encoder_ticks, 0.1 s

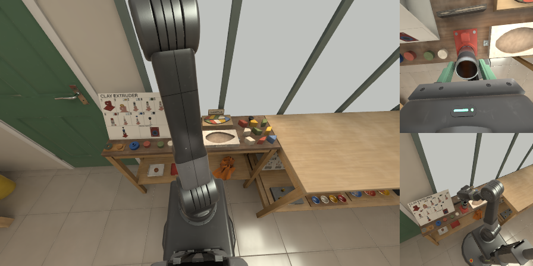R joints -17 26 104 0 50 -163, 452 54 175, 0 0 -100, 0 -100 0, 60. Torso joints 478. Base. Camera -91 -3 717, 66 -3 -75, -4 -100 0
1852,2345,3226,2049,2621,192,60,478,0,0,2048

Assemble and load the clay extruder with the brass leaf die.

1851,2344,3226,2049,2623,142,36,478,0,0,2048
